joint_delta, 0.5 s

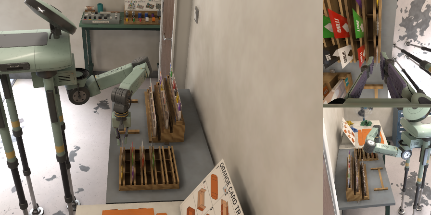R joints -6 107 75 125 67 92 -22, 404 -322 113, 0 0 -100, -98 17 0, 16. Torso joints 607. Base. Camera 222 -1566 1108, 24 81 -54, 97 -26 4

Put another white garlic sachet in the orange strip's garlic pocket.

R500491520511519486497484 B500500500
